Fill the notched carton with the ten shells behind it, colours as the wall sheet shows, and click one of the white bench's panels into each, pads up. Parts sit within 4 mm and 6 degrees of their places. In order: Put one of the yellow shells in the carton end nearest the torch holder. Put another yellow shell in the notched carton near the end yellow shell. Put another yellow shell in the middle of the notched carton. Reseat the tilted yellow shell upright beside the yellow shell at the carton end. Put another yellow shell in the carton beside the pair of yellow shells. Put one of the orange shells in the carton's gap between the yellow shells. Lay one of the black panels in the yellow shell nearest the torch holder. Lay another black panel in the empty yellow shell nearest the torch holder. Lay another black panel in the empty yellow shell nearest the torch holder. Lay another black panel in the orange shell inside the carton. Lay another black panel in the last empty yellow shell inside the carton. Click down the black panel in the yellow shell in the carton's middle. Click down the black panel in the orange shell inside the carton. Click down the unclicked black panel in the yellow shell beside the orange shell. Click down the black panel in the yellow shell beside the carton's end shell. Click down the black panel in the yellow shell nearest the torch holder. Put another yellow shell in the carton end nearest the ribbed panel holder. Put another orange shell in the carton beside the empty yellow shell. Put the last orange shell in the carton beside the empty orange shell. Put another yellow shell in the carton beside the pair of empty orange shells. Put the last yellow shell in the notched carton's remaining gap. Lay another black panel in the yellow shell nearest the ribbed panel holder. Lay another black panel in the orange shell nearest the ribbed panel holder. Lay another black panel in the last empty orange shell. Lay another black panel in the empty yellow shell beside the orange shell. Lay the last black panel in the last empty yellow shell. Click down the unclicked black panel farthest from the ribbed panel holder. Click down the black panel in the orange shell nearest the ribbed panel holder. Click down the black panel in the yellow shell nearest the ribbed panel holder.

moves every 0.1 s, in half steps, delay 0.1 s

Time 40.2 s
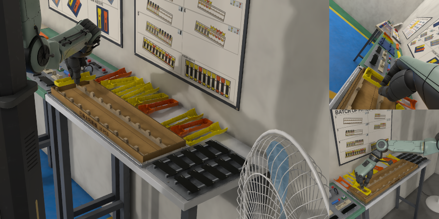C528 R427703697505599513451491587000t520548648i522565650m508554576r486552567e413635587

R502514496513500509500
R502526496510500505500
R500534498
R500530500
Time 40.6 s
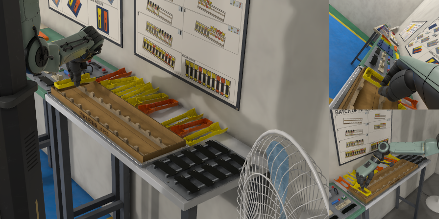C528 R427708697501598519452484586000t520548648i522565650m508554576r486552567e413635586

R500520500
R500510500
hold
hold
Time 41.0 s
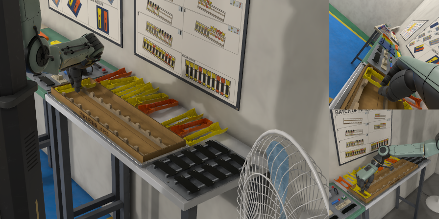C528 R427712697501598519452484586000t520548648i522565650m508554576r486552567e413635586

hold
R500502500t501505499i501494498
Rt500502499i500498499
R500500500t500499500i500501500
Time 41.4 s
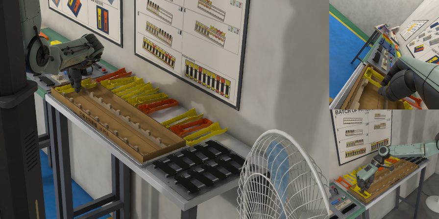C528 R427712697501598519452484586000t519548648i522565650m508554576r486552567e413635586

hold
R500498500t500499500i500501500
R500496500t500499500i500501500
R500496500t500497500i499503500
R500494500t500493500i499507500m500499503r500498503
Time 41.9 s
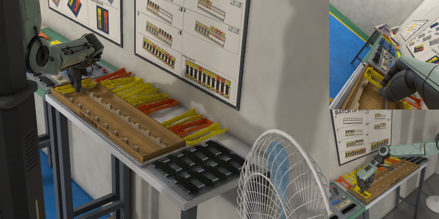C528 R427711697501598519452484586000t519546648i522567651m508554576r486552567e413635586

R500478500t500490500i499509500m500500505r501497507
R506460502t500488500i499511499m500497507r501497508
R537454508498498496500t500488500i498511499m500499508r500498507
R571460517496494494500t500490500i498510500m500501505r500500505
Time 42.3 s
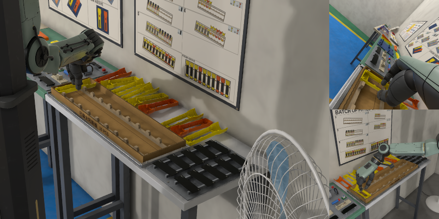C528 R428705697502598519451484586011t519535648i521577650m508552582r487548575e413635586

R598474524493492492500i499506500m500501505r500500504
R614490527493492488500
R618498528493490488500m500500503
R616498527493490488500
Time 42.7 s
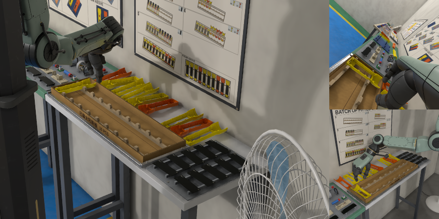C528 R450701702507599516445491583023t519527648i520585650m508552588r487548579e423634601

R608498523493492488500
R596502522493494488500
R565512516495496492500
R535520508498498494500
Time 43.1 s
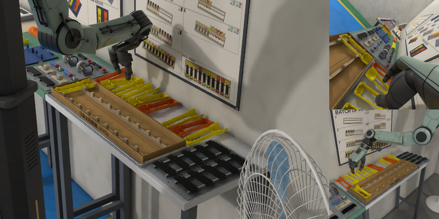C528 R473701707514598512440499580023t519527648i520586650m508553589r487548579e435629614

R512514501
R502502500
hold
hold
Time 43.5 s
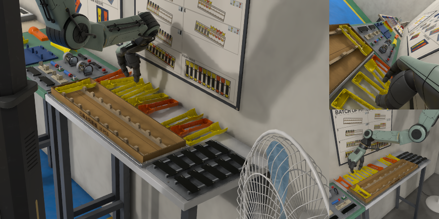C528 R476704707515598511439500580023t519527648i520586650m508553589r487548579e436628614

R500522502500498500500
R498540502
R498544500
R498538500
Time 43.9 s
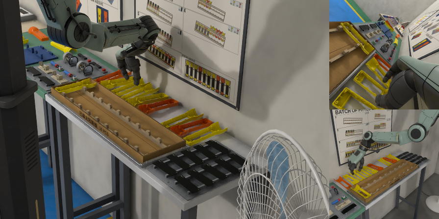C528 R475709707515598511439500579023t519527648i520586650m508553589r487548579e438628616

R498522500
hold
hold
R500500498t500502500
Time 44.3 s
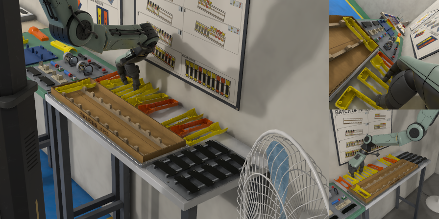C528 R475713707515598511439500579023t519527648i520586650m508553589r487548579e438627617

Rt500505500i500496500
hold
Rt500504500
Rt501500500i500499500
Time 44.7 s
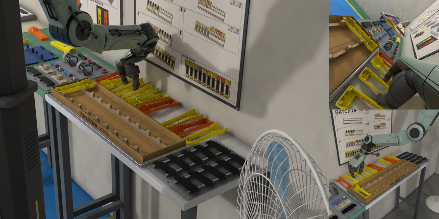C528 R475713707515598511439500579018t519530649i520583650m508553589r487548579e438627617

Rt501504499i501495499m500500499r500500499
Rt501509498i501491498m500500496r500500496
Rt501512497i502488497
R500496500m500500496r500500496
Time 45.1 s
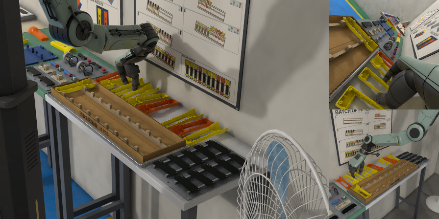C528 R475713707515598511439500579016t520532648i520582649m508553586r487548576e438627617

R500478500t500511498m500500496r500500497
R498458500m500500496r500500497
R486442495m500500496r500501497
R467436486
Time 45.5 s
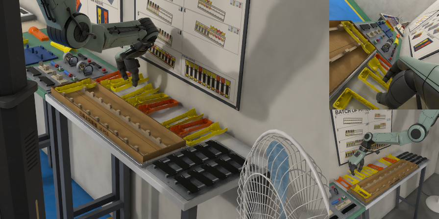C528 R474705707515598511439500579015t519533648i521581649m508553581r487549572e435629614

R434458472498500504500t501510498m500500496r500501497
R405486460496500506500
R391502455494502506500m500501497r500501497
R389504455494502506500
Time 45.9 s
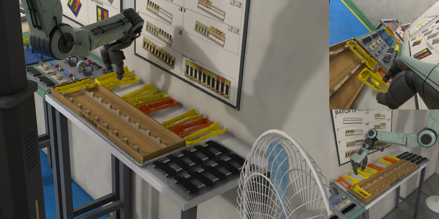C528 R456699699512599509439500580015t519533648i521581649m508553577r487550569e423634602

R395506457
R407510462496500504500t502510497r500502499
R436518474
R467522486498500504500
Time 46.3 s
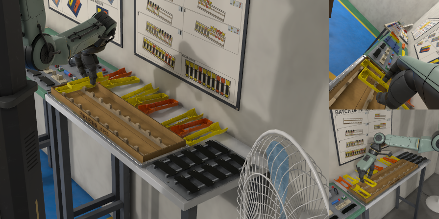C528 R436702691510599507440501580015t520533648i521581649m508554576r487552567e415635590

R488516495
hold
hold
hold
